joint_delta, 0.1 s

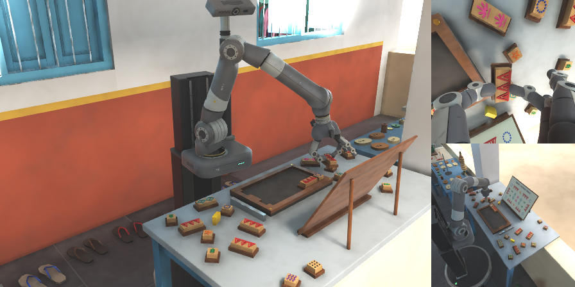R joints -21 13 21 112 -10 51 -48, 438 362 969, 8 23 -97, 27 93 24, 24, tips 0 -26 158, 30 97 175, 0 22 161, -30 102 174. Torso joints 668. Base. Camera 1534 -841 1652, -80 47 -36, 51 86 -2

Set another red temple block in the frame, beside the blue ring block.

R572459519551552528286485t500506498i500497501m500490496r500497502 B500500500
